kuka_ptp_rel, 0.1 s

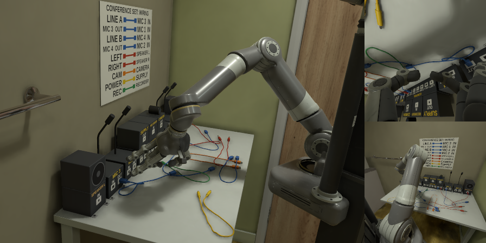R joints -26 38 59 101 -88 88 9, 373 479 89, 44 -10 -89, 28 96 4, 21, tips 0 -23 158, 30 122 159, 0 21 160, -30 125 157. Torso joints 563. Camera -430 1059 574, 74 -60 -30, -61 -79 7

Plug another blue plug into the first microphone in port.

PTP_REL {A1 0.06, A2 0.32, A3 -0.47, A4 -0.97, A5 0.88, A6 2.45, A7 3.80}
SET_torso({t1 0.9})
